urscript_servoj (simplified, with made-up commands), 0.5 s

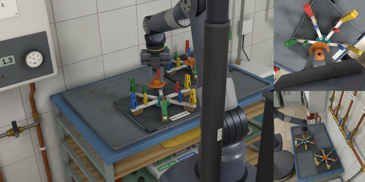R joints 7 26 86 0 68 -151, 492 -51 128, 0 0 -100, -58 -81 0, 30. Torso joints 491. Base. Camera -599 648 772, 77 -43 -47, -51 -86 -6
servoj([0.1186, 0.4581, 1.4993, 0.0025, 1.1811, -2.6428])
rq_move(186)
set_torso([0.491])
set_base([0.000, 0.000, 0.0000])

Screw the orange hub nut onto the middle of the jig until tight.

servoj([0.1643, 0.5124, 1.5885, -0.0002, 1.0373, -2.8800])
rq_move(255)
